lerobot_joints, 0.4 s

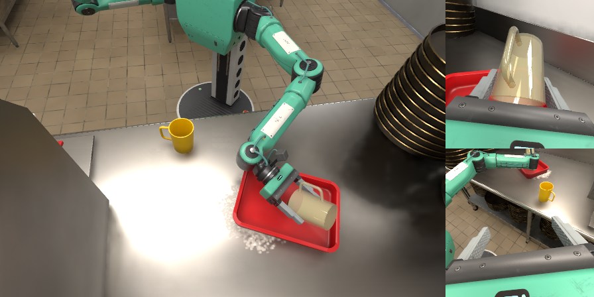R joints 89 32 -36 109 -74 81 -4, 482 -44 321, 14 84 -52, 99 -9 12, 110. L joints 99 55 -109 61 18 -85 -83, 716 763 88, 15 98 -15, 99 -15 0, 78. Torso joints 466. Camera 1052 672 710, -49 -27 -83, -55 83 5
{"right_j1.pos": 88.5, "right_j2.pos": 32.1, "right_j3.pos": -35.9, "right_j4.pos": 109.2, "right_j5.pos": -73.6, "right_j6.pos": 81.1, "right_j7.pos": -4.0, "right_grip.pos": 100, "left_j1.pos": 99.0, "left_j2.pos": 54.9, "left_j3.pos": -108.7, "left_j4.pos": 60.8, "left_j5.pos": 18.2, "left_j6.pos": -84.7, "left_j7.pos": -83.0, "left_grip.pos": 71, "t1.pos": 465.5}

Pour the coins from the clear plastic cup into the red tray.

{"right_j1.pos": 88.5, "right_j2.pos": 32.1, "right_j3.pos": -35.8, "right_j4.pos": 109.3, "right_j5.pos": -73.6, "right_j6.pos": 81.1, "right_j7.pos": -3.9, "right_grip.pos": 100, "left_j1.pos": 100.5, "left_j2.pos": 55.4, "left_j3.pos": -107.4, "left_j4.pos": 61.3, "left_j5.pos": 20.0, "left_j6.pos": -84.3, "left_j7.pos": -85.3, "left_grip.pos": 68, "t1.pos": 465.6}
